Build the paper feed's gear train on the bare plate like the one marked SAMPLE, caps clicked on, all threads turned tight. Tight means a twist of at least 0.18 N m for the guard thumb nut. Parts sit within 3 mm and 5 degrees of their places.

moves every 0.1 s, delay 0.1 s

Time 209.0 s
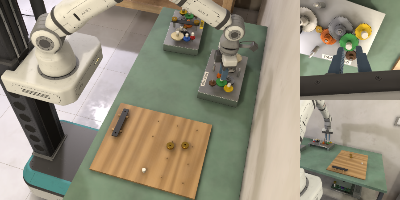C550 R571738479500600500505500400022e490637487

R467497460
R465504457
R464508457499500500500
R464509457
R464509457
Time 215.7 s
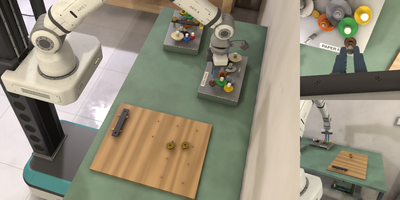C550 R564738480500600500504500400012e485631487

hold
hold
R500504500
R499509500
R499510501
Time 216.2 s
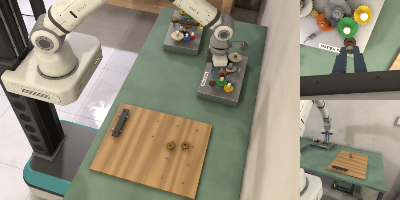C550 R563740479501600500504500400012e485631487

R499508500
R500507500
R500506500
R500504500
hold
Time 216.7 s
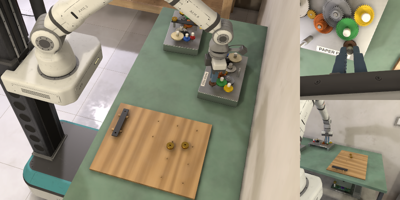C550 R563744479501600500504500400012e486633487

hold
R500500500500500500510
R500500500500500500506
hold
hold
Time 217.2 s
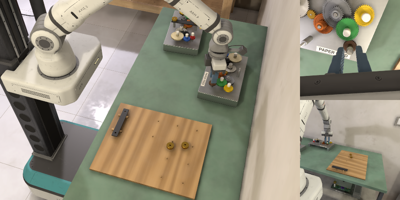C550 R563744479501600500504500400022e486633487

R499496500
R499491500
R500489500
R500493500
hold
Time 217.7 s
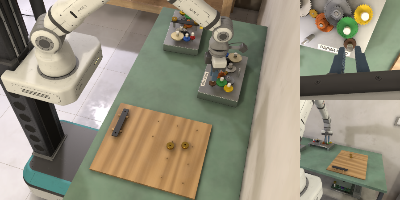C550 R563741479501600500504500400018e485632487

hold
R500500500500500500482
hold
hold
hold
hold
